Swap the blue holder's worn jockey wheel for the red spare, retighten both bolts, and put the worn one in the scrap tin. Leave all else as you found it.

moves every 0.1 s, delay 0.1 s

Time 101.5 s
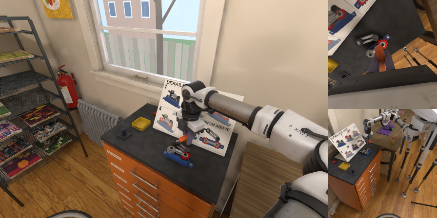C533 R524617365500600500560500420015e572556289 E492533

R499501501500438499500
R499501501500438499500
R500501501500438500500e503518504
R499501500500438500500
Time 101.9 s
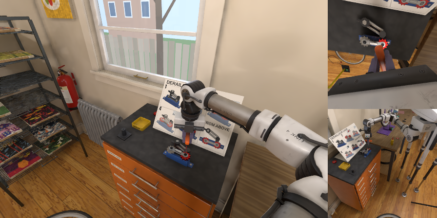C533 R524617366500600499600500505015e574563291 E492533

R499501499501438500500
R499501499501438499500
R500501500500438500500
R499501499500438499500
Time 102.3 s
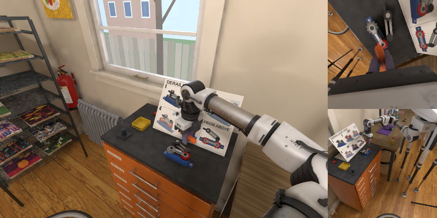C533 R523617366500600500569500572015e574567291 E492533

R499501499500438499500
R500501499500438500500
R501501499500438500500
R501501499500438500500
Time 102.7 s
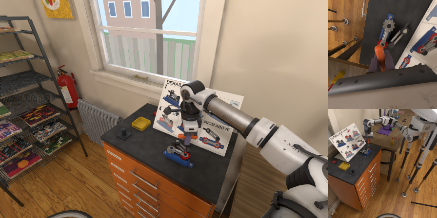C533 R523617365500600500489500599015e575571292 E492533

R500501499500438499500
R500501499500438499500e500496499
R501501499500438499500
R502501499500438500500
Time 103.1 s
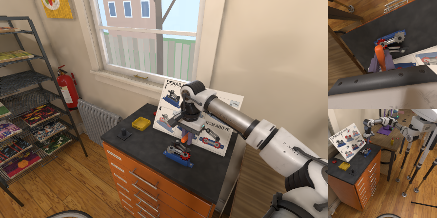C533 R524617365500600501411499546015e575573292 E492533

R501500499500443499500
R500497500499467499500
R500494500499496499500
R500494500499526500500
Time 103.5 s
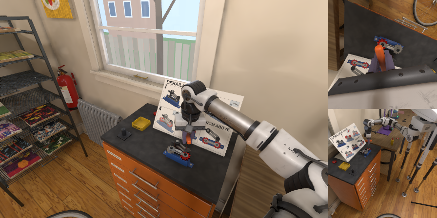C533 R524617365500600500400500497015e575574292 E492533

R499496500500547500500
R499499500500558501500
R499500501500560501500
R500500501500561501500
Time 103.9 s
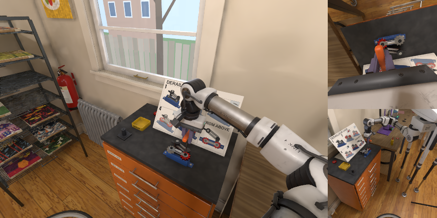C533 R524616365500600500419500559015e575571292 E492533

R499500501500560500500
R499500501500560500500
R499500501500560500500
R501500501500561501500
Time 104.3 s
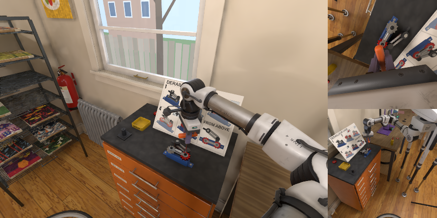C533 R523616365500600500491500600015e574566291 E492533

R501499501500560501500
R501500500500560501500e499493498
R500500501500560500500
R500500501500561500500
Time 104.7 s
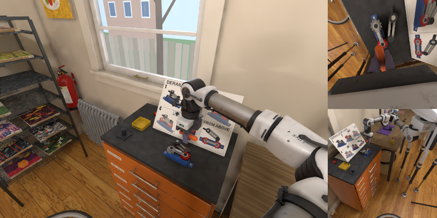C533 R523616365499600500570500572015e574562290 E492533

R500499501500561500500
R502500500500560501500
R502500500500560501500
R502500499500560501500e498492498
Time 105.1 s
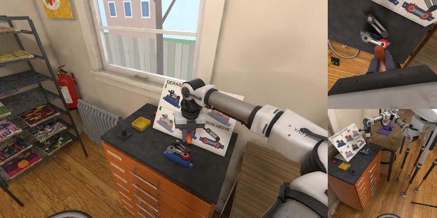C533 R524616366500600500600500495015e572557290 E492533

R500499499500560500500e502505500
R500500500499560500500e502506501
R501501500499557501500
R500503499500537500500
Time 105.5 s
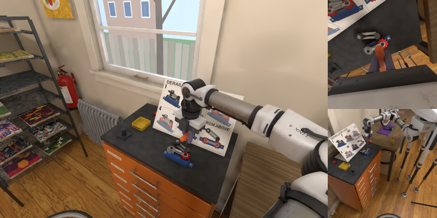C533 R524616366500600500554500416015e572555289 E492533

R501505499500515500500
R500505500
hold
hold
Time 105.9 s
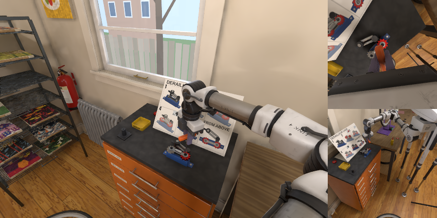C533 R524617365500600500542500409015e572555289 E492533

R500501500501476500500
R500501500501452500500
R499501501500439499500
R499501501500438499500
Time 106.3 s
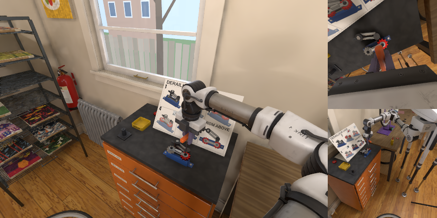C533 R524617365500600500576501435015e573557289 E492533

R499501501500438499500
R499501500500439500500
R499501500500439500500
R499501500500438500500
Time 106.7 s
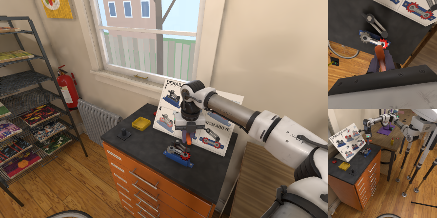C533 R524617366500600500599500516015e574562291 E492533

R499501500500438500500e503517502
R500501500500438500500
R500501499500439500500
R500501498501439500500
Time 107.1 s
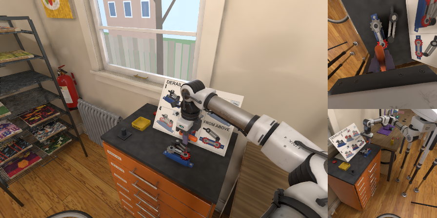C533 R523617366500600500542500591015e574569292 E492533

R500501498501439500500
R499501499500438499500
R500501499500438499500
R500501499500443499500
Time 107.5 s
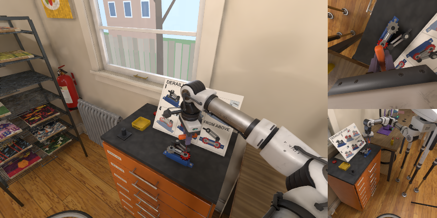C533 R523617365500600500467500595015e575572292 E492533

R501500499
R500499501499494500500
R500495501
R500491500500503500500e499489499
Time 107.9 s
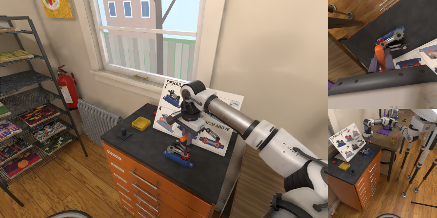C533 R523617365500600500436500577015e575574292 E492533

Re500489497
R500497499
hold
hold
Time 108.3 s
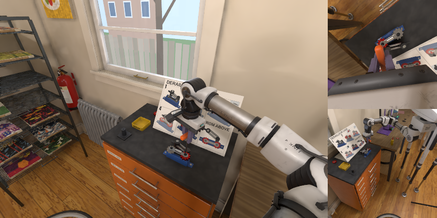C533 R523615365500600500437500578015e575571292 E492533

R500489500
R500477500e496479499
R500463500e493465497
R499457502e491466499
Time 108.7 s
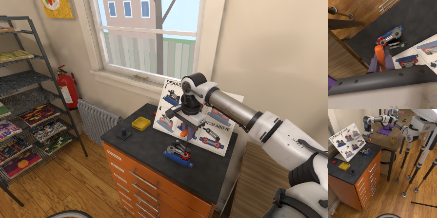C533 R523607365500600500437500578015e573563291 E492533

R492457508502502499500
R484465517505505498500
R474478528510509496500
R467490539513512495500e476492528
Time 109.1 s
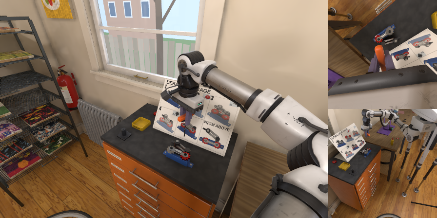C533 R519593370502600505441497581015e569555294 E492533

R465497547514512495500e472496533
R466500550514511496500e468496534
R468499552514510496500e466495532
R471499553513510497500
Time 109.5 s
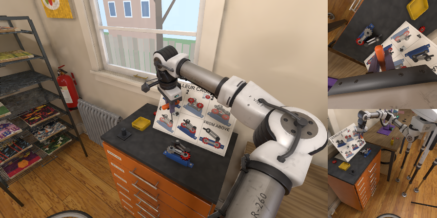C533 R505591388511597522454485588015e558552306 E492533

R473499555513509497500
R475500556512509497500
R476499557511508498500
R478500557511507499500
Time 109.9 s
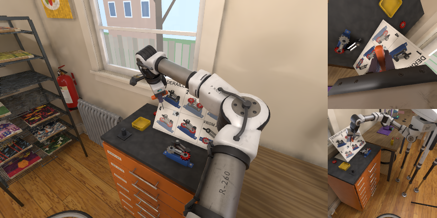C533 R494591411519592535465473590015e542552319 E492533

R480500556511506499500
R481500557510506499500
R481502556510506499500
R483507552510505499500
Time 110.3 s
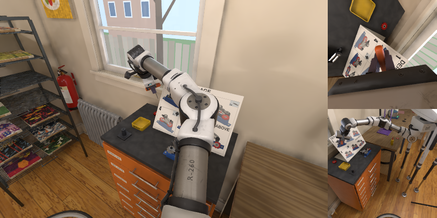C533 R486590434523586545473461588015e521555330 E492533

R486515541508504498500
R491524529506503499500
R496531517
R500535509
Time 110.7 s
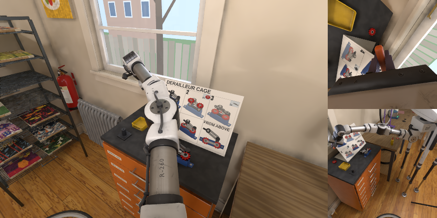C533 R480597449526581552478453585015e499563335 E492533

R500537504
R500538501
R500537500
R501537500
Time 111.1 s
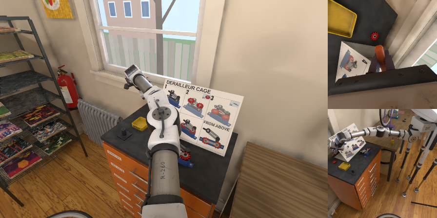C533 R480612450527581552477453585015e500570337 E492533

R500534500
R499531500
R500522500
R500515500
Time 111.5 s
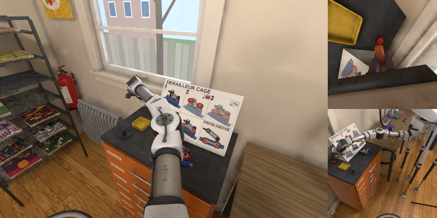C533 R480626450527581552477453585015e502576337 E492533

R500506500
hold
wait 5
R501505502
R502510505
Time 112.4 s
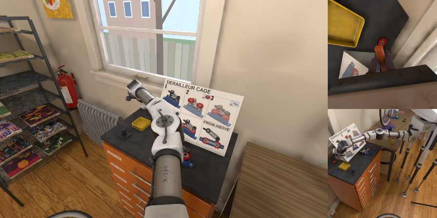C533 R480628450526581552477453585015e502578337 E492533

R503512506
R502510505500500499500
R502508505
R501507504
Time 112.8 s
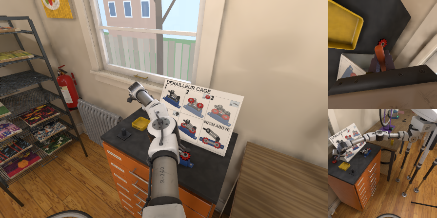C533 R481633452527581552477453585015e498581338 E492533

R502506504
R502504503
hold
hold
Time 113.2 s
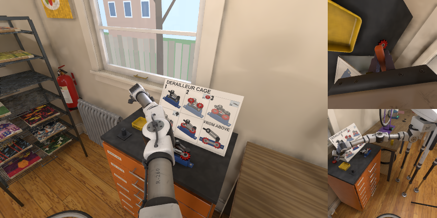C533 R482635454527581552477453585015e495583338 E492533

R500500500
hold
R499500500
R493500497500500502500
R485499495499499503500
R481498493499499504500
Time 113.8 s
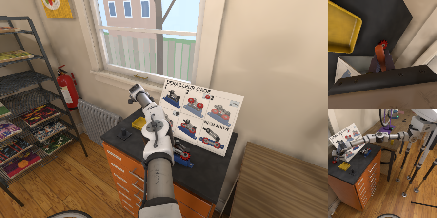C533 R481635453526581552477453585015e496583338 E492533

R478498492499499505500
R478499492499499505500
R478499493498499505500
R478499492498499505500
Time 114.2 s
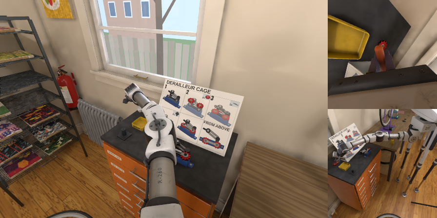C533 R472635450521583551479452585015e497582338 E492533

R478498492498499505500
R478499492499498505500
R478499492499498505500
R478500491499499505500
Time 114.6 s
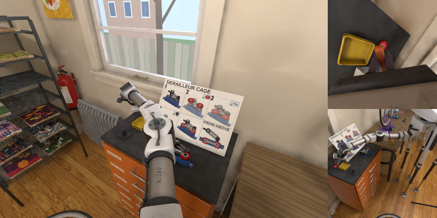C533 R463634447514586550481453586015e496581338 E492533

R479499491498499505500
R481498489496499504500
R484497488494499504500
R487498486493499504500
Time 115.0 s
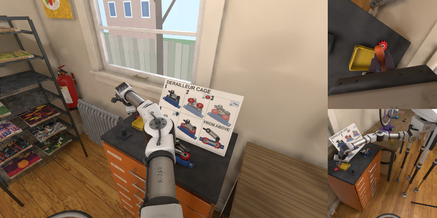C533 R455634443507588547483454587015e496580338 E492533

R490498484493499504500
R491498483493499504500
R491498484492499505500
R490498485492499504500
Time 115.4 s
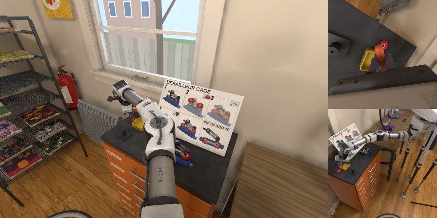C533 R450633437502592539484462591015e497579338 E492533

R490499484492499504500
R490498484492499504500
R492499485492500504500
R494499486493500502500
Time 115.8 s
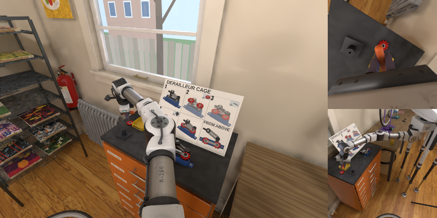C533 R446632431496596528484471595015e497579338 E492533

R499500487495500501500
R502499489495500500500
R504499490495500499500
R505499491495500498500
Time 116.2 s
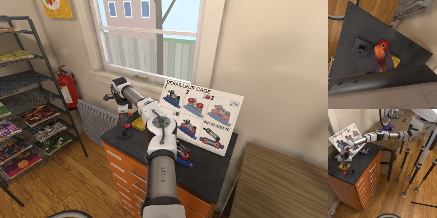C533 R445632425494598520485479597015e498579338 E492533

R508499491496500498500
R511499493496500499500
R511500494496500499500
R510500493497500499500
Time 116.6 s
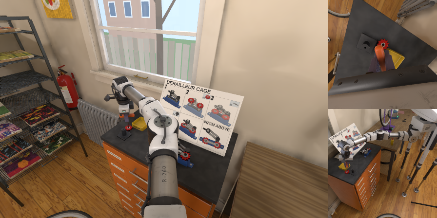C533 R448631422496599514485485598015e499578338 E492533

R511500493497500499500
R512499495496500499500
R511499495496500499500
R511500494496500499500
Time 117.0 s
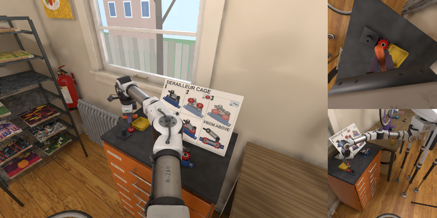C533 R453631419497600509485491598015e502578338 E492533

R511500493497500499500
R512500492497500499500
R513500491497500499500
R515500488
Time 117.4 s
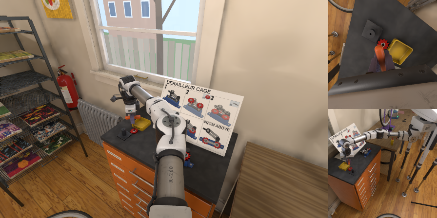C533 R457631417499600505484495599015e505578337 E492533

R517499486498500500500
R518499484e528503496
R516500485498500499500
R516501484
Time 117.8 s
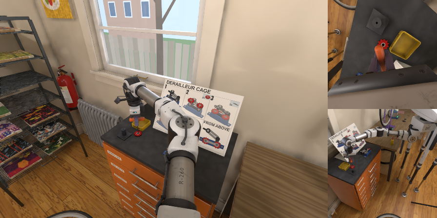C533 R465631410499600502484498599015e518578335 E492533

R516500485
R514500488499500500500
R509500492
R504500496
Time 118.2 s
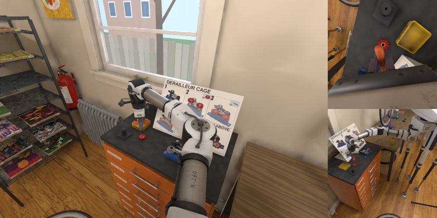C533 R470631405500600501484499599015e525578333 E492533

hold
hold
hold
hold
R499491500
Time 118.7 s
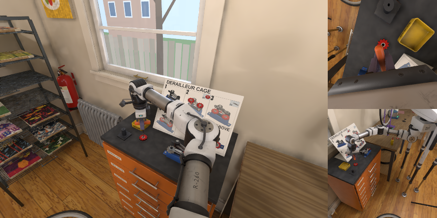C533 R471631404500600500484500599015e526578333 E492533

R498483500500499500500
R490479502500492500500
R480481504500483500500
R468480507500472500500
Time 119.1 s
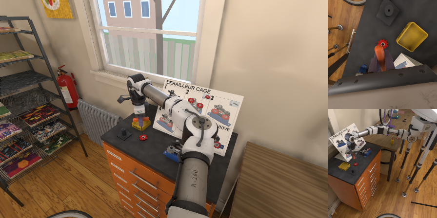C533 R469625405500600500477500597015e524575333 E492533

R459479509500465499500
R457479509501463499500
R461482508501465499500
R471486506501471500500
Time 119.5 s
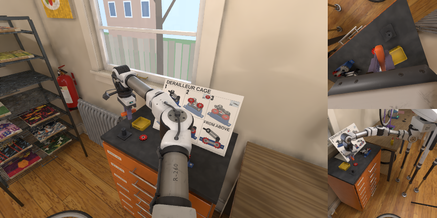C533 R453616408500600500435500576015e508571336 E492533

R479492505500479500500
R486497504500489500500
R490501502
hold
